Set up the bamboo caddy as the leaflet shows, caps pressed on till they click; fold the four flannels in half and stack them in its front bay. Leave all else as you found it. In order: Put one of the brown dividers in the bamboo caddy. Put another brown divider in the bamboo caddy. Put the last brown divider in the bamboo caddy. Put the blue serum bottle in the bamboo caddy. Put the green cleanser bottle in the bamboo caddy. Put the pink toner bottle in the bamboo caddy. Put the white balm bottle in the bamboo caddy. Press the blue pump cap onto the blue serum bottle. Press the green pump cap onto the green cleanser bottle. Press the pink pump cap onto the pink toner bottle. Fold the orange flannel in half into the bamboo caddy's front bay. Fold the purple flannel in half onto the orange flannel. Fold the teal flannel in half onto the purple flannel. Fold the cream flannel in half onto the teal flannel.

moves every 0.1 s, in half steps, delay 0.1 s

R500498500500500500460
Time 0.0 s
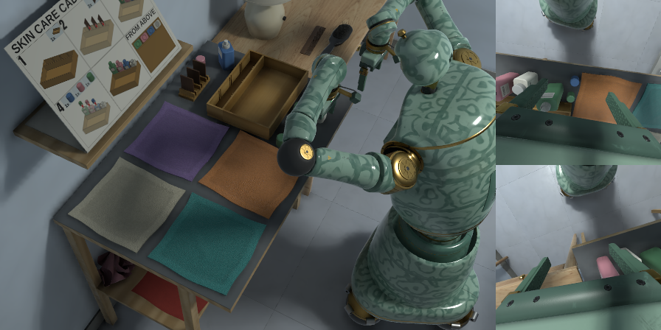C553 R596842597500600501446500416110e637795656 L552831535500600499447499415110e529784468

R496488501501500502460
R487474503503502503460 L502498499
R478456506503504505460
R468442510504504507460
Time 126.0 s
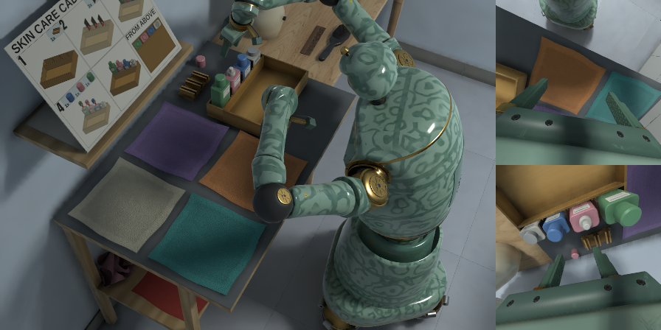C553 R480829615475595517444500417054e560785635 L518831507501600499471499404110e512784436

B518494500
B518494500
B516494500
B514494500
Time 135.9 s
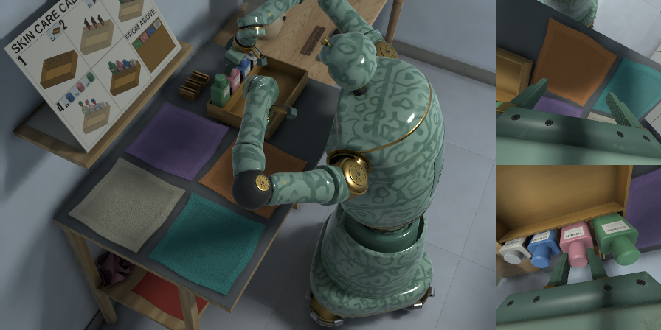C553 R483843605470594516452500412033e552788647 L507831515501600499471499404110e502784443

R502506501
R500508500
R500510500
R500512500
R502514501
R502516501
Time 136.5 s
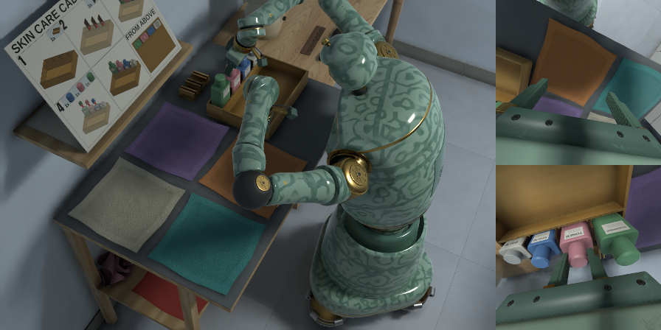C553 R483843605469594517452500412033e552789647 L508831515500600499471499404110e502784443

R502518501
R502520501
R502520501
hold
R502522501
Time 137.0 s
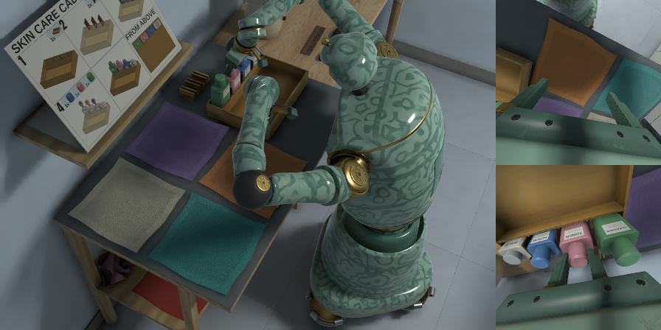C553 R483843605468593517452500412033e552789647 L508831515500600499471499404110e502784443

R502524501
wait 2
R500516500
R502508501
R502502501
R502498501
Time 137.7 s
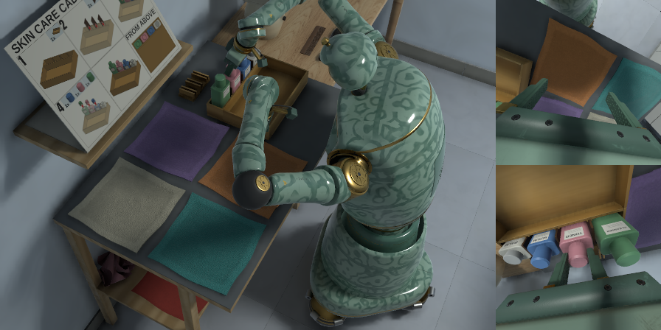C553 R483843605469594517452500412033e552789647 L508831515501600499471499404110e502784443

R502496501
R500494500
hold
R501494498
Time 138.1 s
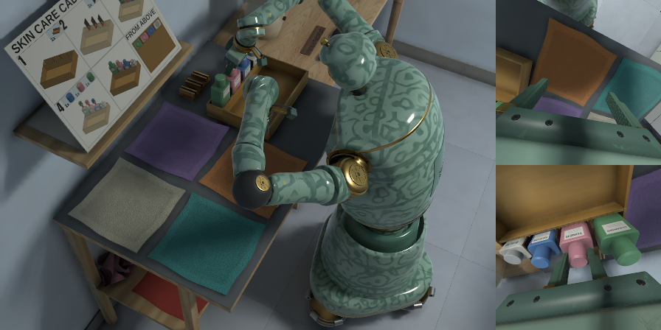C553 R483843605470594516452500412033e552789647 L507831515501600499471499404110e502784443

R502496499
hold
hold
hold
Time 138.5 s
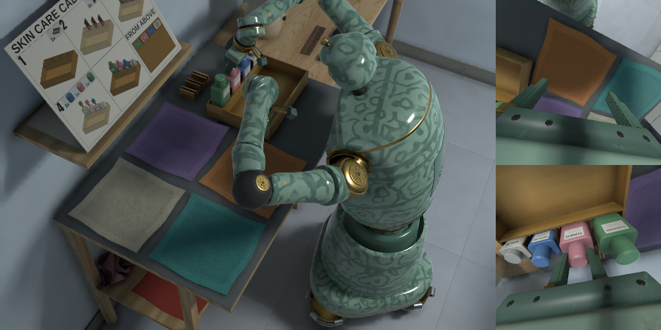C553 R483842605470594516452500412033e552788647 L507831515501600499471499404110e502784443

R500502500
R502504501
hold
R502500499
hold
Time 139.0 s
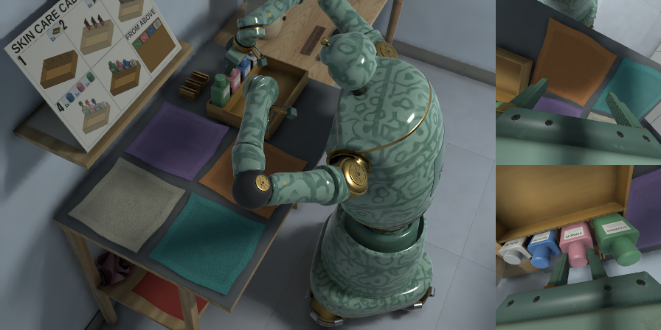C553 R483843605470594517452500412033e552789647 L507831515501600499471499404110e502784443

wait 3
R500500500
hold
hold
R501502498500500500513
